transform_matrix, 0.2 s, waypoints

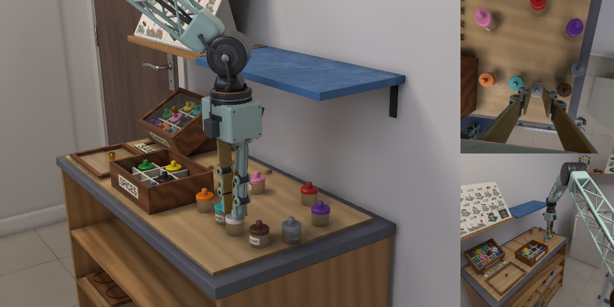R 756 -635 901, 0 0 -100, 1 -100 0, 32. Base. Camera 58 -1771 1480, 49 81 -33, 85 -53 -4
matrix: 1.000 0.007 -0.004 0.756 0.007 -1.000 0.001 -0.635 -0.004 -0.001 -1.000 0.901; gripper: 0.032
base: 0.000 0.000 0.000

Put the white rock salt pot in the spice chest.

matrix: 1.000 0.007 -0.002 0.756 0.007 -1.000 -0.001 -0.635 -0.002 0.001 -1.000 0.898; gripper: 0.000
